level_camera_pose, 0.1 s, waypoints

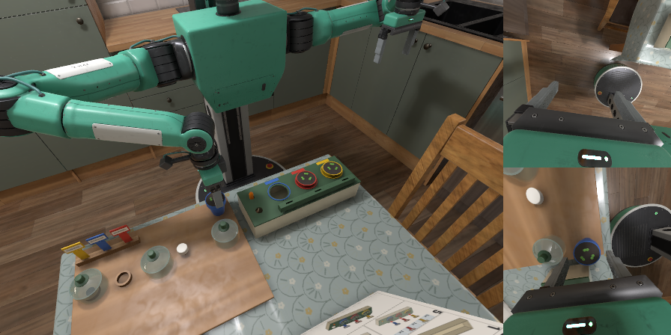R -137 542 447, 1 100 0, -40 0 91, 73. L 433 350 835, 1 100 0, -91 1 -42, 110. Camera 635, -4 71 70, 100 6 0
R466636362501600500460500591073 L608588459501600500409501458110

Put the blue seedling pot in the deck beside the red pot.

R465641362500600499460501592073 L608588459500600500409500458110
